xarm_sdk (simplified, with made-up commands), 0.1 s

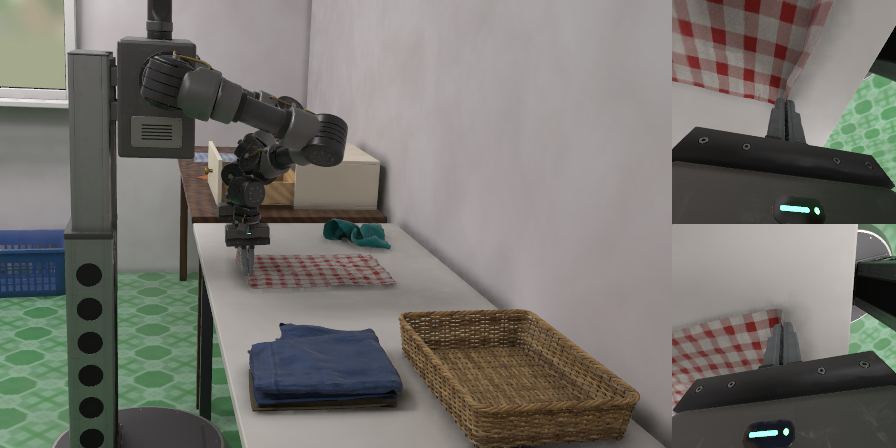R 277 -102 45, 5 -1 -100, -100 0 -5, 2. L 278 149 45, 5 0 -100, -100 0 -5, 2. Base. Camera 48 -2016 666, 22 94 -24, 97 -22 6
right.set_servo_cartesian([277.4, -102.3, 44.5, -177.1, -0.4, -89.8])
right.set_gripper_position(15)
left.set_servo_cartesian([277.5, 149.0, 45.0, -176.8, 0.1, -90.0])
left.set_gripper_position(15)
base.move(0.0, 0.0, 0.0)

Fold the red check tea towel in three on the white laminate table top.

right.set_servo_cartesian([282.3, -103.4, 49.4, -177.1, -0.4, -89.8])
right.set_gripper_position(27)
left.set_servo_cartesian([281.8, 149.0, 49.8, -176.9, 0.1, -90.0])
left.set_gripper_position(27)
